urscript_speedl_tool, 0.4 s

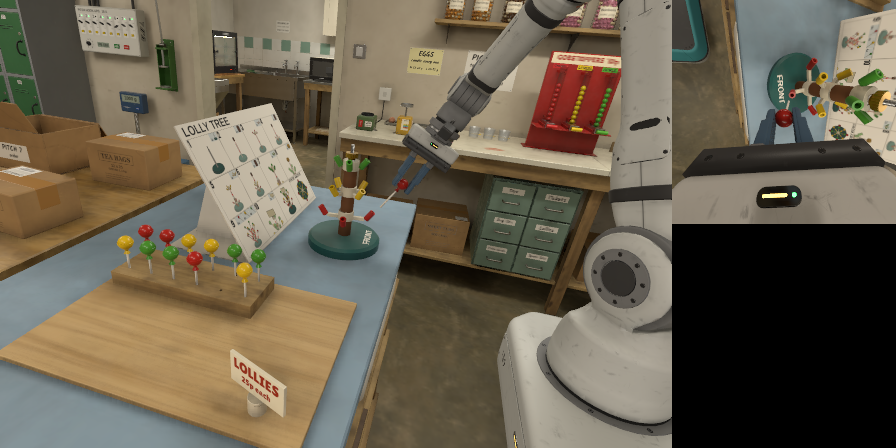R 169 261 802, -47 88 -1, -87 -46 16, 23. Base. Camera 421, 3 42 91, 100 -8 0

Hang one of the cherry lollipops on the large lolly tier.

speedl(in_tool([0.014, 0.013, 0.035, -0.03, -0.01, -0.01]), a=5)
rq_move(255)
set_base([0.000, 0.000, 0.000])
